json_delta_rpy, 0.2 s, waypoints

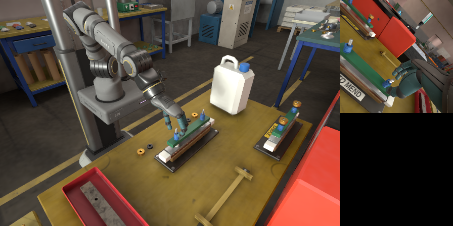R 583 -80 115, 9 5 -99, 100 0 9, 31, tips 13 17 104, 20 62 106, 5 61 105. Base. Camera 876 -404 497, -56 58 -59, 72 70 0

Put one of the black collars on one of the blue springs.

{"arm": {"position": {"x": -10.9, "y": -4.9, "z": 27.6}, "rotation": {"roll": -0.4, "pitch": 0.7, "yaw": 0.0}, "grip": 0.40, "thumb": {"thumb_x": -0.3, "thumb_y": -0.8, "thumb_z": -0.3}, "index": {"index_x": 0.0, "index_y": 0.0, "index_z": -0.2}, "middle": {"middle_x": 0.0, "middle_y": 0.1, "middle_z": -0.3}}, "base": {"forward": 0.1, "left": 0.0, "turn_left": 0.0}}
